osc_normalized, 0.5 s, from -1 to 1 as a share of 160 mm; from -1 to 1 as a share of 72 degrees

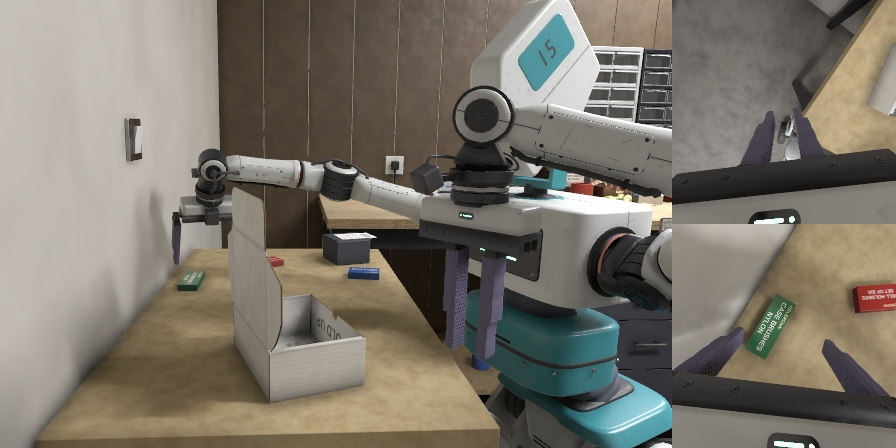R 589 -572 80, 2 -41 -91, -100 -6 0, 128. L 420 281 162, 0 0 -100, 34 -94 0, 30. Base. Camera 796 754 404, -39 -90 -18, -92 39 2

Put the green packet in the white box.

[0.005, -0.153, -0.298, 0.006, -0.001, 0.006, -1.00, 0.000, 0.000, 0.000, 0.000, 0.000, 0.000, 0.54, 0.000, 0.000, 0.000]
